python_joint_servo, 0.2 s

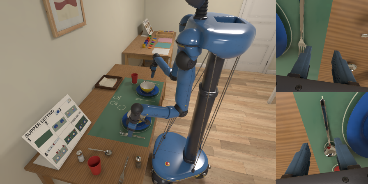R joints 47 6 104 5 -104 -45, 369 -501 855, 12 -2 -99, 1 100 -2, 50. L joints 32 -10 122 7 -103 -32, 365 362 869, 20 -2 -98, 4 100 -1, 42. Torso joints 701. Base. Camera 126 1085 1719, 21 -80 -56, -97 -25 -1
right.servo_j([0.824, 0.096, 1.810, 0.081, -1.807, -0.791])
right.gripper.move(0.050)
left.servo_j([0.556, -0.167, 2.131, 0.121, -1.801, -0.559])
left.gripper.move(0.042)
torso.move(0.701)
base.move(0.000, 0.000, 0.000)

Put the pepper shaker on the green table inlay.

right.servo_j([0.848, 0.085, 1.851, 0.089, -1.813, -0.791])
right.gripper.move(0.055)
left.servo_j([0.680, -0.152, 2.138, 0.186, -1.796, -0.679])
left.gripper.move(0.045)
